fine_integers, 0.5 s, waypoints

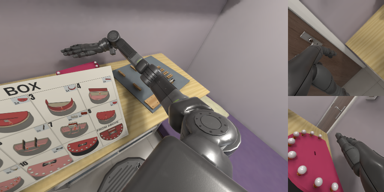R 708 -227 91, 22 42 -88, 42 78 47, 29, tips 56 104 75, 26 141 100, 4 154 102, -18 143 100, -40 123 85. L 658 377 280, -1 0 -100, -89 45 1, 96, tips 15 13 123, 23 -104 125, 6 -106 126, -10 -40 66, -21 -39 59. Base. Head -47 43. Camera 147 -61 455, 35 -54 -77, -72 -68 15
70808,-22691,9099,7180,28494,7141,2863,5577,10380,7453,2630,14133,9980,404,15353,10181,-1753,14281,10036,-3954,12282,8497,65801,37713,28048,16367,-26717,-141,9600,1469,1264,12277,2334,-10386,12494,618,-10625,12559,-985,-3989,6570,-2135,-3925,5947,0,0,0,-8257,7550

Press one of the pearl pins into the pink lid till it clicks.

72048,-22910,5620,7022,28560,7130,2879,5572,10421,7477,2655,14387,9600,410,15349,10187,-1776,14549,9638,-3950,12285,8493,65790,37737,28059,16361,-26711,-131,9600,1475,1263,12275,2333,-10536,12497,613,-10642,12556,-987,-3993,6568,-2113,-3925,5939,5,2,-4,-8253,7551
